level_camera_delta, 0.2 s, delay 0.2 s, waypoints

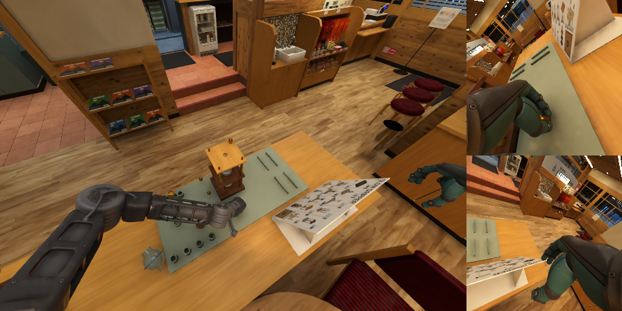R 529 404 192, 0 100 0, 32 0 95, 62, tips 15 8 125, 23 85 126, 6 85 126, -10 41 66. L 21 787 261, -7 100 7, -71 0 -70, 10, tips 15 -31 124, 24 -54 125, 6 -59 125, -10 -40 65. Head 13 52. Camera 815, 0 78 62, 100 0 0

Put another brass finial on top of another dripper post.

R500500501500500500501t500500500i500500500m500500500r500500499 L500450500500500500490t500492498i499503498m500505498r500499493 E499500
